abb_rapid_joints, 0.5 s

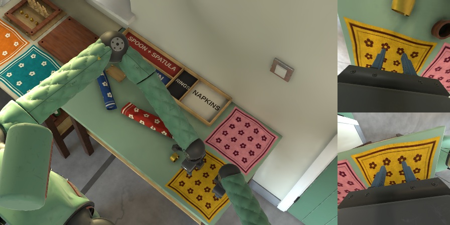R joints 88 67 -119 119 75 -62 -35, 596 -379 46, 0 5 -100, -100 0 0, 44. L joints 94 -1 -124 98 88 -53 9, 600 -225 41, 1 -5 -100, 100 0 1, 44. Torso joints 725. Base. Camera 16 -562 1809, 36 30 -88, 64 -77 0
T_ROB_R: MoveAbsJ [88.2,67.5,-118.9,119.0,74.6,-61.7,-34.9], vmax, fine, tool0;
T_ROB_R: g_MoveTo 44.0;
T_ROB_L: MoveAbsJ [94.4,-0.8,-123.8,98.4,88.0,-53.0,8.7], vmax, fine, tool0;
T_ROB_L: g_MoveTo 43.9;
Set_torso [725.4];
Set_base [0.0,0.0,0.0];

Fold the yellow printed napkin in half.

T_ROB_R: MoveAbsJ [85.7,64.9,-119.8,117.6,70.8,-61.0,-31.8], vmax, fine, tool0;
T_ROB_R: g_MoveTo 41.0;
T_ROB_L: MoveAbsJ [92.4,-2.7,-125.1,95.8,88.0,-54.4,8.4], vmax, fine, tool0;
T_ROB_L: g_MoveTo 40.9;
Set_torso [730.9];
Set_base [0.0,-0.1,0.0];
